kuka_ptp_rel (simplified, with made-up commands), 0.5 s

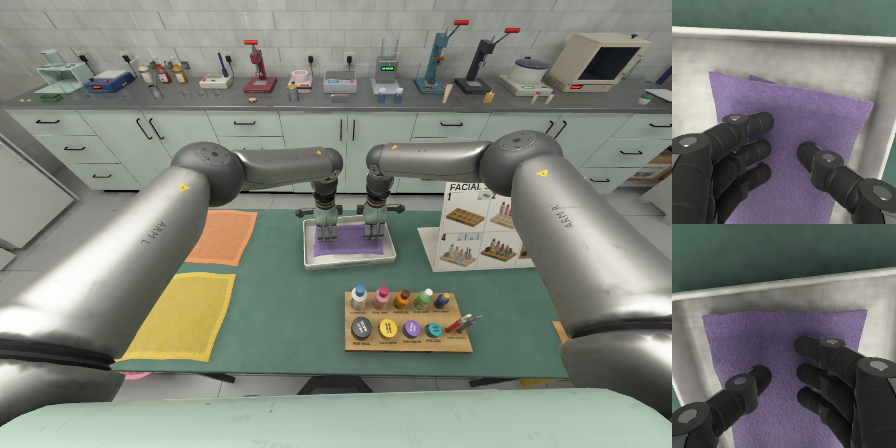R joints 93 14 -122 65 -62 15 -38, 629 -139 47, -1 0 -100, -100 -5 1, 19, tips 0 -19 145, 23 17 147, 0 17 147, -23 17 147. L joints 91 -3 -123 53 -63 21 -26, 623 19 48, -2 0 -100, 100 5 -2, 19, tips 0 19 145, 23 -17 146, 0 -18 146, -23 -16 146. Torso joints 783. Base. Camera 135 -3 685, 64 -1 -77, -2 -100 0

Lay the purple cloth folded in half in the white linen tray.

R: PTP_REL {A1 -2.26, A2 -0.89, A3 -0.65, A4 -2.29, A5 1.46, A6 -0.44, A7 -0.69}
R: GRIP(18.1)
L: PTP_REL {A1 -2.34, A2 -1.16, A3 -1.25, A4 -2.63, A5 1.56, A6 -0.41, A7 -0.98}
L: GRIP(17.9)
